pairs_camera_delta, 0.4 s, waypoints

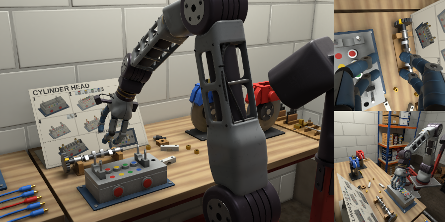R -188 76 1165, -40 81 44, -36 -58 74, 38, tips 18 -27 147, 18 27 147, -18 27 147, -18 -27 147. Base. Camera 591, -1 -95 -30

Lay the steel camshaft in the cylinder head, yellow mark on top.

position x=-42 y=-2 z=+48 rotation rx=+19.8 ry=+1.5 rz=-0.9 grip=+1 thumb thumb_x=+0 thumb_y=+0 thumb_z=+0 index index_x=+0 index_y=+0 index_z=+0 middle middle_x=+0 middle_y=+0 middle_z=+0 ring ring_x=+0 ring_y=+1 ring_z=+0
